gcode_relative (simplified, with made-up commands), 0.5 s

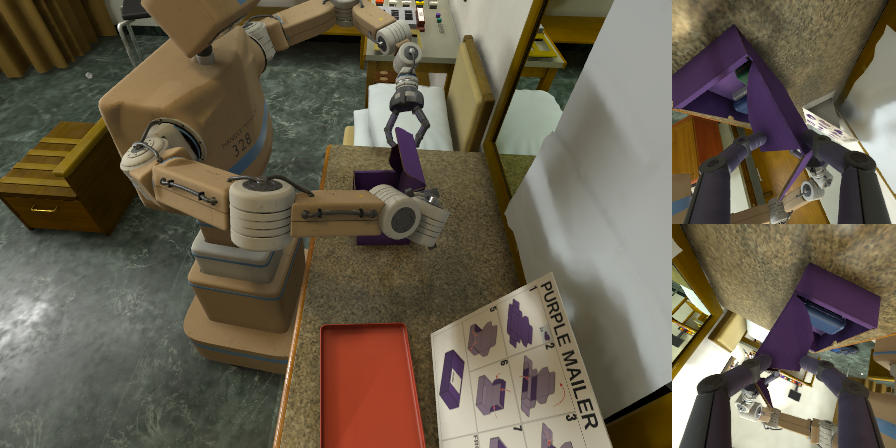R 520 -117 181, -7 81 -58, -87 -33 -37, 32, tips 0 -23 145, 0 26 145. L 496 92 181, 11 -81 -58, 92 -13 36, 40, tips 0 29 146, 0 -28 147. Base. Camera 474 -750 785, -13 65 -75, 98 19 0

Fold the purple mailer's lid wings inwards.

T1 G91 G1 X20.1 Y1.7 Z0.4 A2.4 B0.3 C-3.1 S41.5
T1 M100 (thumb) 0.0 -7.2 1.7
T1 M100 (index) 0.0 6.1 2.0
T2 G91 G1 X-0.5 Y7.8 Z0.4 A0.1 B0.1 C2.5 S36.7
